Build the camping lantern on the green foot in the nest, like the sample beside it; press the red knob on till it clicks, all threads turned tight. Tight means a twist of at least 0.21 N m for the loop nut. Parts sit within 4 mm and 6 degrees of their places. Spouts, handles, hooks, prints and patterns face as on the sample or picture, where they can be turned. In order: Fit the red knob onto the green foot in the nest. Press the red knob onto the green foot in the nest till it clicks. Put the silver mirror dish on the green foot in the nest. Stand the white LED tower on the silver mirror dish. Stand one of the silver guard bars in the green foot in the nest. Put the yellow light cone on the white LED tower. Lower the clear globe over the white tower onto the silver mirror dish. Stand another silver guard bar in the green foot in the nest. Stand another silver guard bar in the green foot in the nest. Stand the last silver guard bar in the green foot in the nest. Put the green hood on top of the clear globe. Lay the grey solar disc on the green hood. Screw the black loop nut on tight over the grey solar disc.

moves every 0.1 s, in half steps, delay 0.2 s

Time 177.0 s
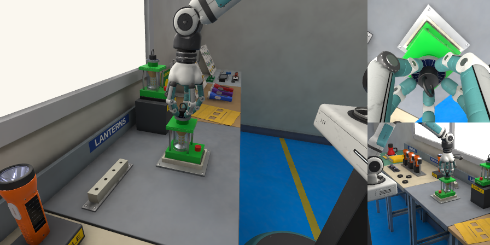C526 R504561398500600500588500452035t500475646i524492646m515521646r485520647l476492647e589445378

R502498502500516500500t500504500i496502500m498497500r503495499l505501500
R502498502500550500500t500504500i495502500m497496500r504495499l505501500
R502498500500584500500t500504500i495501500r502498500l505502500
R504498500500598500500t500499500i499500500m497496500r500500499l500500499
R504498500500602500500t500503498i495502497m497497498r503495497l505502497
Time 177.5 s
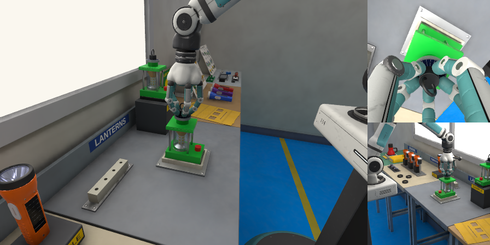C526 R503561398500600500563500422025t500480647i520494647m513517647r489516647l481494648e589446377

R502500500498602500500t500507496i490504494m494493495r506491494l511503494
R502498502500602502500t500511495i487505493m492490493r509488493l516505492
R502496502500602500500i487505493
R502496500500602500500t500509496i487504493
R502496500500602500500
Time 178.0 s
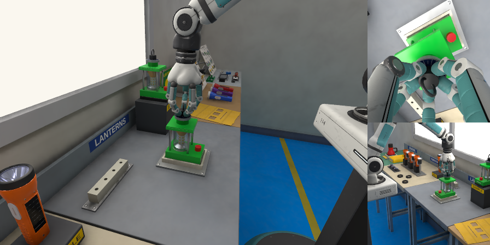C526 R504561398500600500471500404022t500481646i519494646m512515646r490515646l482494647e589446378

R502496500500600500500r507488493
R502496500500600500500l514504492
R502496500500602502500
R502498500498602502500
R502498500498602500500
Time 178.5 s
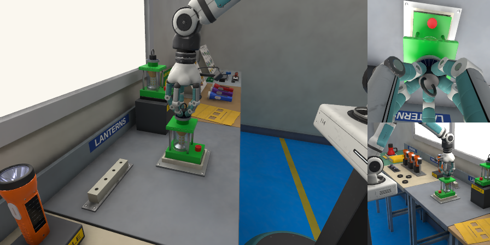C526 R504561398500600501405500470022t500481646i519494646m512515646r490515646l482494646e589445377

R502496502500602500500
R502496500500602500500
R502496500498602500500
R502496500500602500500m491491493l514503493
R502498502500602500500
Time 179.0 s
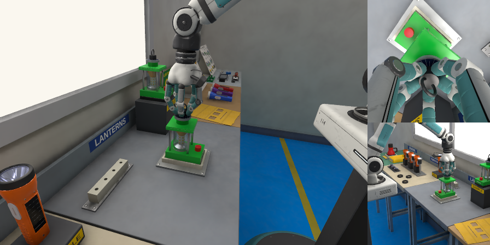C526 R504561398500600500422500562022t500481646i519494646m512515646r490514646l482494646e588446378

R502496500500602502500
R502496500500602502500
R502496500500600500500
R502496500498600500500
R502498500500602502500
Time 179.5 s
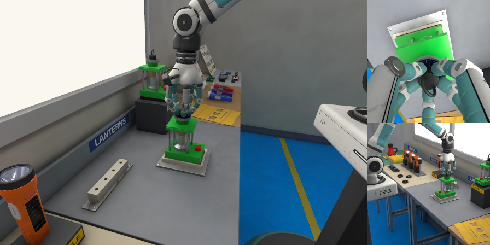C526 R504561398500600500507500600022t500481646i518494646m511515646r489514646l482494647e588446378

R502498502500602502500
R502496500500602500500
R502496500500602500500t500509495i487503493m492492494r507489493l514504492
R502496500500602500500
R502496502500602500500
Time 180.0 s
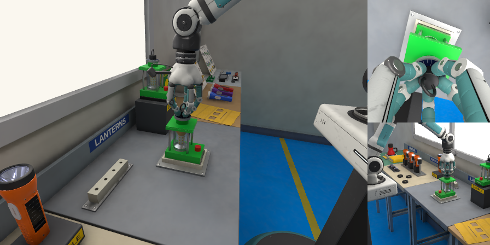C526 R504562398500600500587500550022t500481646i518494646m511515646r489514646l482494647e588446378

R502496502500574502500
R502496500500532502500
hold
R502496500500500500500
hold
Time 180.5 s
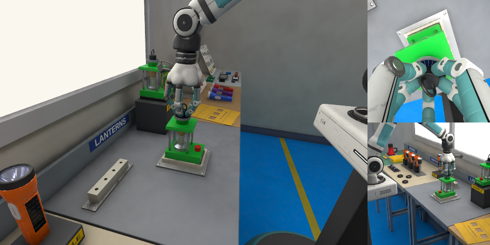C526 R504562398500600500600500499022t500481646i518494646m511515646r489514646l482494646e588446378

Rt500507496i489502495m493493495r506490494l512504494
R502496502500498500500t500503499i495501498m497497498r503496498l505502498
R502496502500494500500t500499500i501500500m500501500r500501500l500499500
R502496500500492500500
R502498500500492500500m501500500r500500499l500500499
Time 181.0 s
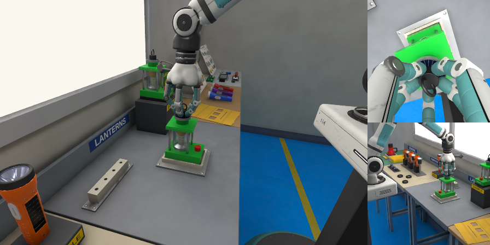C526 R504561398500600500600500501024t500480646i519494647m512516646r488515647l481494647e588446378

R502498500500486500500t500499499i500499499m501500499r500500499l499500499
R502498502500476500500t500498500i502499500m501501500r499501500l498500500
R502498502500448500500t500493500i506497500m504505500r496506500l493498500
R502498500500418500500i506497500m504506500r495508500
R504498500500404500500t500496500i504498500m503504500r496506500
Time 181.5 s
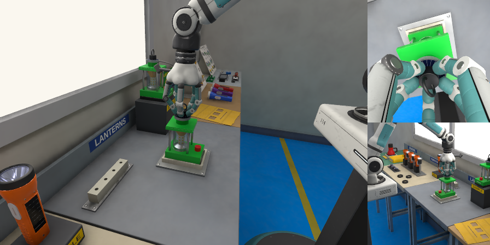C526 R503561398500600500597500525030t500476646i522493646m514519646r487518647l478493647e588446378

R504498500500400500500r498502500
R502498502500400500500
R502498502500400500500r501500500
R502498500500400500500r501500500
R502498500500400500500
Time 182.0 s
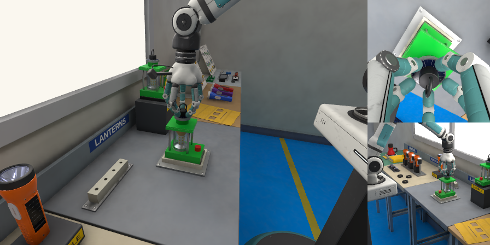C526 R503561398500600500536500593040t500472646i526491646m517522646r483523647l473491647e588446378

R502498500500400500500
R504500502500400500500
R504500502500400500500
R502498500500400500500
R502498500500400500500
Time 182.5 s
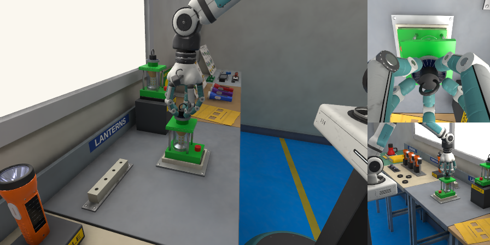C526 R504561399500600500444500583040t500472646i526491646m517522646r484523647l473491647e588446378

R502498500500400500500
R502498502500400500500
R502498502500400500500
R502498500500400500500
R502498500500400500500
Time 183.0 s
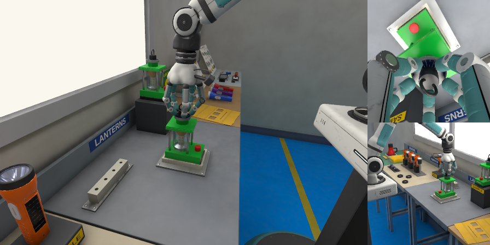C526 R504561399500600500400500502040t500472646i526491646m517522646r484523647l473491647e588446378

R502498500500400500500
R502498500500400500500
R502498500500398500500
R502498502500398500500
R502498502500400500500
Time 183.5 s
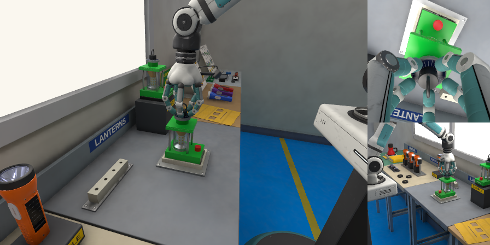C526 R503561398500600500442500419040t500472646i526491646m517522646r484523647l473491647e588446378

R502498500500400500500
R502498500500400500500
R504498500500400500500
R504498500500400500500
R502498502500400500500
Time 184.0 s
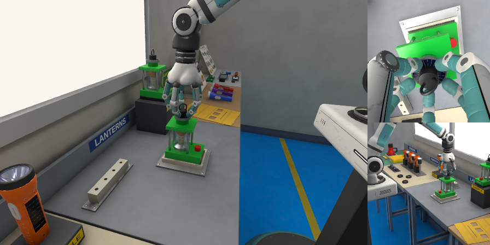C526 R503561398500600500533500406040t500472646i526491646m517522646r484523647l473491647e588446378

R502498502500400500500
R502500500500420500500
R502500500500460502500
hold
R504496502500500500500
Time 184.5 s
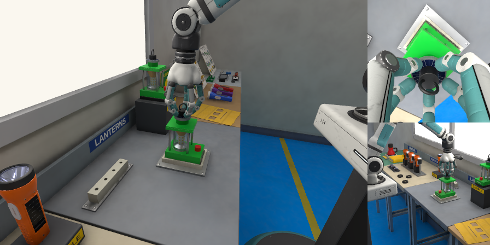C526 R503561398500600500589500454040t500472646i526491646m517522646r484523647l473491647e588446378

hold
R502498500500500500500
Rt500502500i497501500m499499500r502497500l503501500
R502500500500504500500t500504500i496502500m498497500r503496500l504502500
R502498500500508500500i495502500r503496500l505502500
R502498502500508500500t500504500i495502500m498497500r503496500l505502500
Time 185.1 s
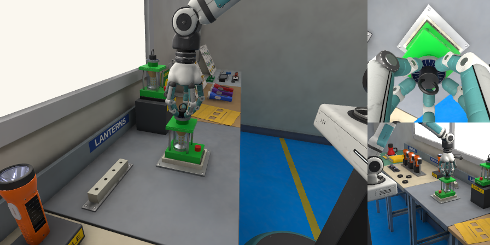C526 R504561398500600500589500454038t500473646i525492647m516522646r485522647l475491647e588446378

R502498502500508500500t500504500i495501500m497497500r503496500l505502500
R502498500500510500500t500504501i495501500m497497501r503496500l505502500
R502498500500528500500t500504501i495502500m497497501r503495500l505502500
R502498500500564502500i500500499m497496500r500499499l501500499
R504500500500590502500t500500499m497495499
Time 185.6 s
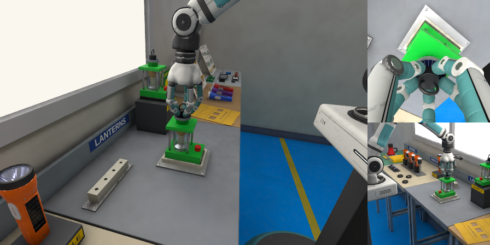C526 R503561398500600500583500445026t500479647i520493647m513518647r488517647l481494647e588446378

R504500500500600500500t500505497i492503496m497495497r504494497l507502497
R502498502500600500500t500512494i483506492m492489492r510486492l517505492
R502498502500600500500t500518491i476508487m487483487r514480487l525507486
R502498500500602500500t500519490i475508485m486482486r515479485l526507484
R502496500500602500500t500518490i475507485
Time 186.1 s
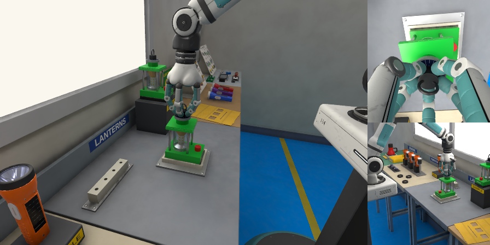C526 R504562398500600500512500401021t500481647i518494647m511515646r490515646l482495647e588446378

R502496500500600500500l525506484
R502496500500600500500l525505484
R502496500500600500500i475506485m485482486
R502496500500600502500
R502496502500600502500
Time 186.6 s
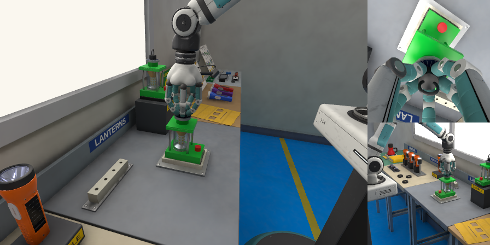C526 R504562398500600500425501434020t500482647i518495647m511514646r490515646l482496647e588446378

R504496502500602500500
R502496500500602500500
R502496500500600500500
R502496500500600500500m485483486l526504485
R502496500500600502500
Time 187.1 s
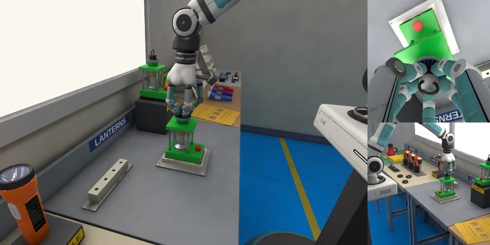C526 R504562398500600500403500524020t500482647i518495647m511514646r490515646l482496647e588446378

R502496500500600502500
R502496502500602500500
R502498502500602500500
R502496500500600500500i475505485r514480485l526504484
R504496500500594502500
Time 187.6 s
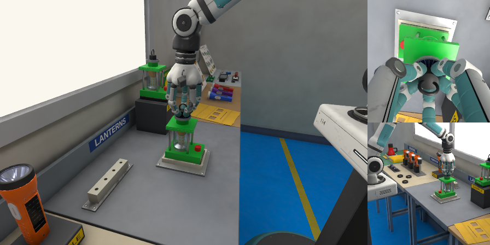C526 R503562398500600500465500594020t500482647i518495647m511514646r490514646l482495647e588446378

R502498500500582502500
R502498500500572500500
R502498500500568500500i475505485m484484486l526503484
R502498500500568500500
R502498500500568500500
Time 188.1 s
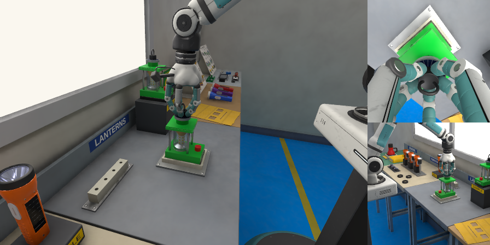C526 R504562398500600500543500590020t500482647i518494647m511514646r490515646l482496647e588446378

R502498500500568500500
R502498500500568500500r512479485l527501483
R502498502500556500500
R502498502500530500500m482485486l527500484
hold
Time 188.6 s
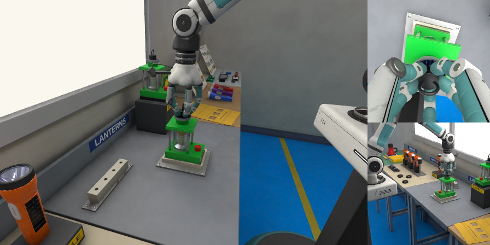C526 R504562398500600500588500548020t500482647i518493647m512514646r491515646l482496647e588446378

R500498500
Ri476507485m481486486l527499483
hold
Rt500514493i481506490m485489491r508483490l521499489
Rt500505498i493502497m495496497r503494497l508500497
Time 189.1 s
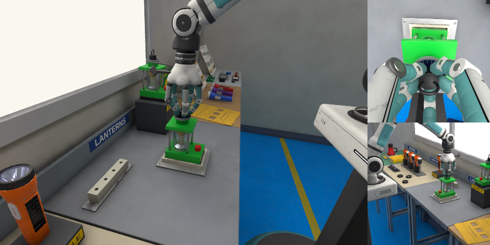C526 R504562398500600500591500541020t500481647i518493647m512514646r491515646l482496646e588446378

Rt500499500i500499500m501500500r500501500l499500500
hold
Rt500499499i500500499m500500499r499500499
Ri500500499m499501499l500499499
Rt500497499i503499499m501502499r498501499l498498499
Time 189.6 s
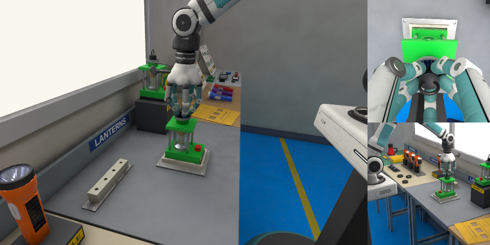C526 R504562399500600500591500541025t500480647i519492647m514515647r490518647l480497647e588446378

Rt500494500i506498499m503506499r495504499l494495499
Rt500491501i509497500m505510500r492508500l490494500
Ri507499500m503507500r493506500l493496500
Rt500496500m501504501r496503501l496498501
hold
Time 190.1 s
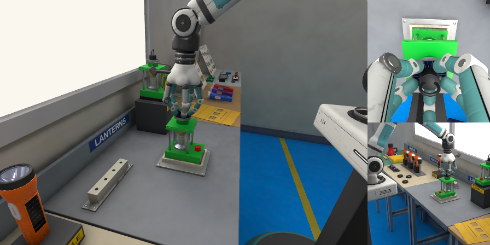C526 R503562398500600500591500540040t500472647i526490646m517522646r484523646l473492646e588446378

hold
Rr501500500
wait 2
R504482500500498502500t500497500i504499501m502503500r498503500l497499500
R504462500502496504500t500493500i507498501m504506500r496505500l494498500
R506444501503490510500t500490500i510497500m506508500r494508500l491497500
R510436499506480517500t500489500i511496500m507509500r493509500l489496500
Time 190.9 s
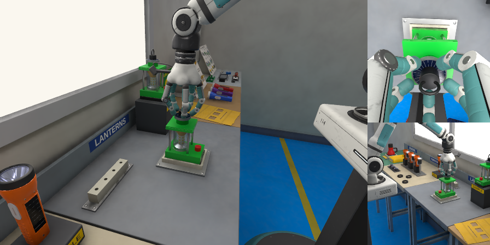C526 R504559398500600500591500541048t500468647i530490647m518526647r482526647l470490647e590444377

R521440496508474521500t500489500i511496500m507509500r493509500l489496500
R535450492510474521500m505507500r495507500
R552466487510474521500
R564480485512474521500
R568488483512476519500
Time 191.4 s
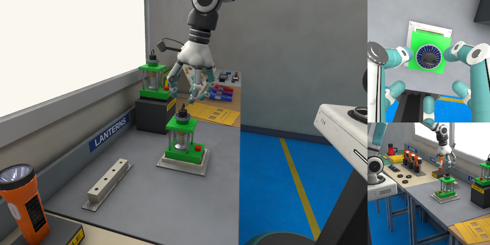C526 R509545397482598505580512559078t500453647i544485647m527538647r473538647l456486647e611436372

R566492483510478517500
R552494487509484513500
R535496494507490509500
R516498498
hold
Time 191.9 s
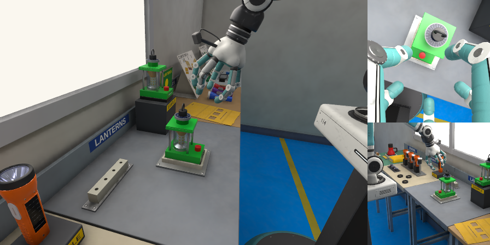C526 R524542393464593509564517575080t500452647i545485647m528539647r472539647l455485647e634434366

hold
hold
hold
hold
hold
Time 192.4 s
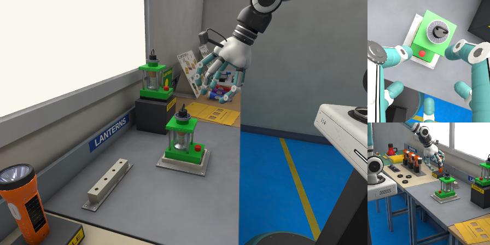C526 R525542393464593509563517576080t500452647i545485647m528539647r472539647l455485647e635434366

hold
hold
hold
hold
hold
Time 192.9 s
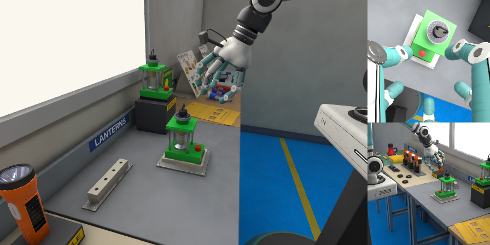C526 R525542393464593509563517576080t500452647i545485647m528539647r472539647l455485647e634434366

hold
hold
hold
hold
hold
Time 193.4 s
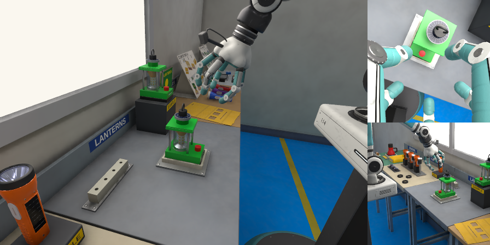C526 R525542393464593509563517576080t500452647i545485647m528539647r472539647l455485647e634434366

done
